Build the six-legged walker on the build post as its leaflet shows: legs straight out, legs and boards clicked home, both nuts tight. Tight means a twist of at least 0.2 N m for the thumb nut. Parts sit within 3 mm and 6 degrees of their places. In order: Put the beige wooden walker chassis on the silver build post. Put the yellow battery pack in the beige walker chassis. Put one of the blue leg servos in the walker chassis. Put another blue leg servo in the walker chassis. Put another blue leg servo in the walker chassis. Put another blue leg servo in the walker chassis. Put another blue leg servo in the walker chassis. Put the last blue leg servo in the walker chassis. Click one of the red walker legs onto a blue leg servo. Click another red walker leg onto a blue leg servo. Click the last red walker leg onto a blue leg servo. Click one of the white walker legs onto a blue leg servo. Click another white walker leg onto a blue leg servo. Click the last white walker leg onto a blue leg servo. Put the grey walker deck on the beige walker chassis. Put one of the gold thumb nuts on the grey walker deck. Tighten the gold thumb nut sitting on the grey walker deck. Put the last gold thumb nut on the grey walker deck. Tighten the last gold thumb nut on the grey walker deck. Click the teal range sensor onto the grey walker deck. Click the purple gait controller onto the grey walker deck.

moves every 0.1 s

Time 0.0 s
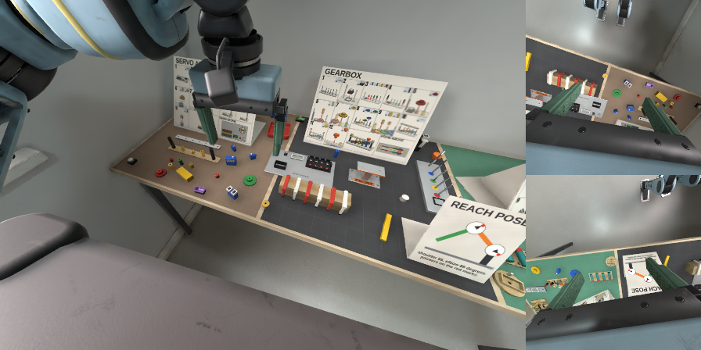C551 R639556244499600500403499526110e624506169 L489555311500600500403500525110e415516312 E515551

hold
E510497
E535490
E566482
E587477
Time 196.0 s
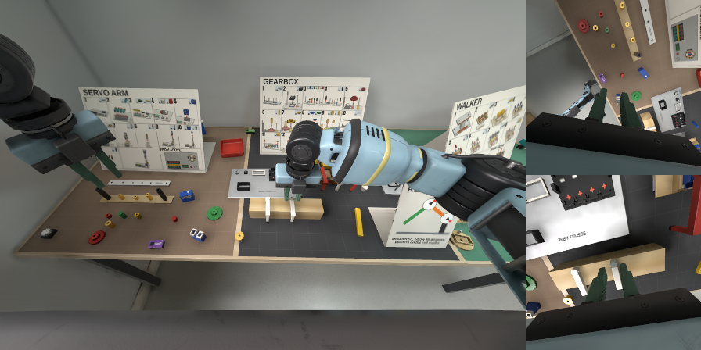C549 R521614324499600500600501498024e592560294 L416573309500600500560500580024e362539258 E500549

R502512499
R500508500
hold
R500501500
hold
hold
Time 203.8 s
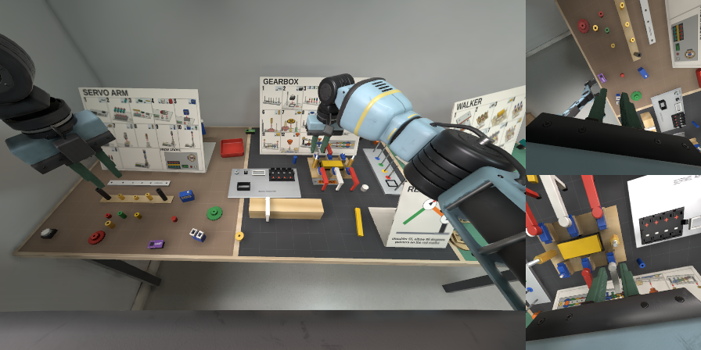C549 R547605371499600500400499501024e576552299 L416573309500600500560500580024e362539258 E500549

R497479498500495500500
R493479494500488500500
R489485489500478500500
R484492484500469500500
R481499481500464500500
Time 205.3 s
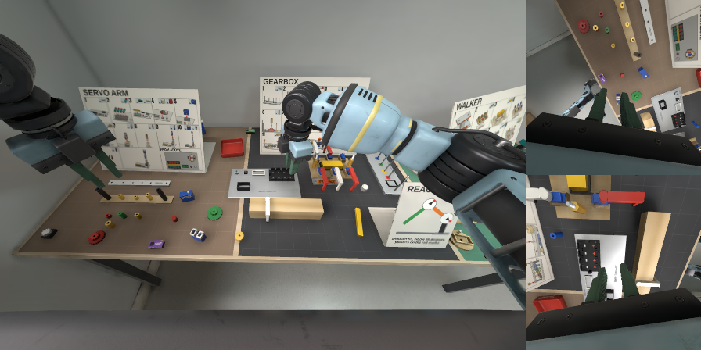C549 R519601343500600500533500405024e582552298 L416573309500600500560500580024e362540258 E500549

R480502481500461500500e494499502
R480504480499461500500
R480503480500461500500
R479504480500461500500
R480504481500461500500
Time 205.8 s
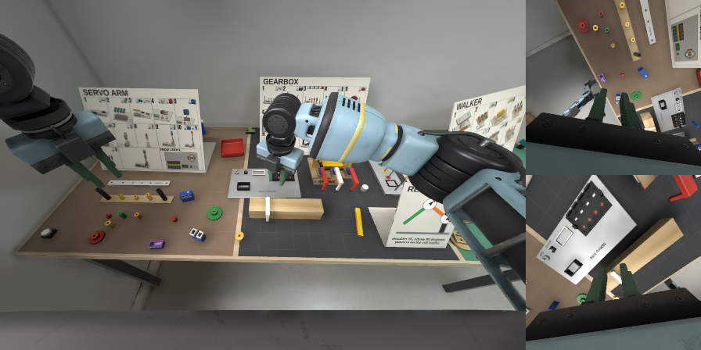C549 R508603332500600500589500454024e578553299 L416573309500600500560500580024e362539258 E500549

R481505481500462500500
R483509483500467500500e491501501
R487514487499475500500
R492516492499485500500
R496515496500494500500
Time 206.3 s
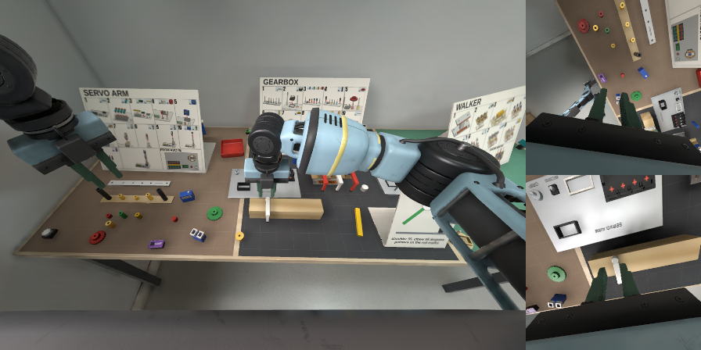C549 R501610325500600500600500499024e574555299 L416574309500600500560500580024e362540258 E500549

R500509499
R501504500500500500500
hold
hold
R501504500
R502508500500501500500
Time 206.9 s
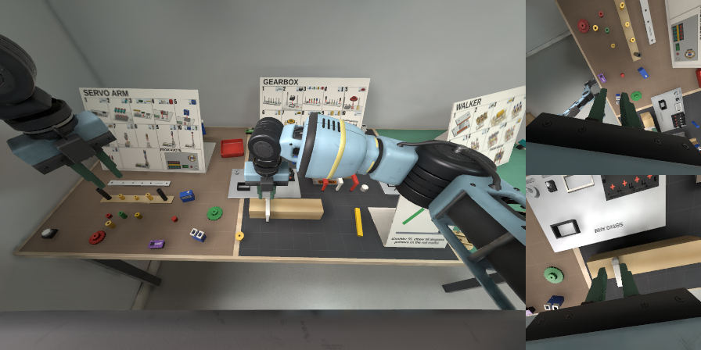C549 R501612325500600500600500500024e574557299 L416574309500600500560500580024e362540258 E500549

R503512500500502500500
R503513500500502500500
R501511500
R500508500
hold
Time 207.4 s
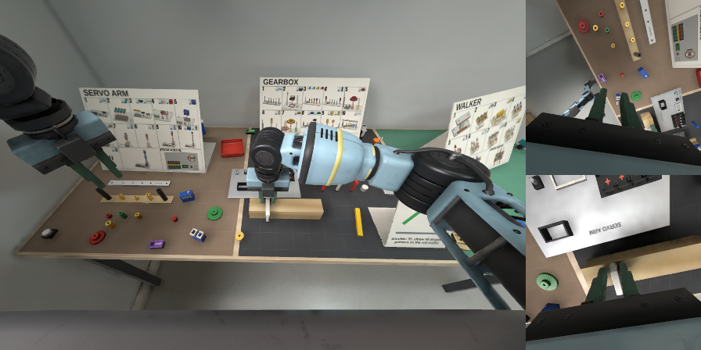C549 R502618325500600500600500497024e574560298 L416574309500600500560500580024e362540258 E500549

R500501500
R500500500
hold
R500500500500500500483
hold
hold
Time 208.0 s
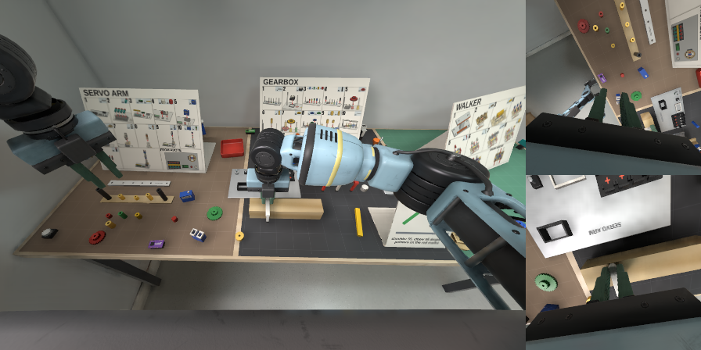C549 R502618325500600500600500497013e574560298 L416574309500600500560500580024e362540258 E500549

hold
hold
R500496500
R500490500
R500480500
R500470500
